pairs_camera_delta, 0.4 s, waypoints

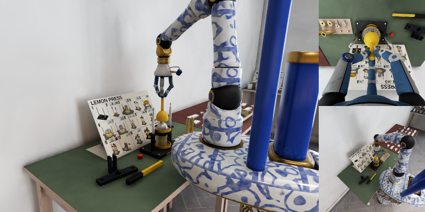R 17 -55 1046, -2 97 24, -93 7 -37, 8, tips 0 -11 146, 10 6 146, -11 6 146. Base. Camera 493, 2 -97 -24

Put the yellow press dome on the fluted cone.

position x=+2 y=+31 z=+11 rotation rx=-0.9 ry=+0.3 rz=+0.7 grip=-8 thumb thumb_x=+0 thumb_y=+15 thumb_z=-9 index index_x=-20 index_y=-13 index_z=-14 middle middle_x=+20 middle_y=-9 middle_z=-12 | base forward=+0 left=+0 turn_left=+0.0
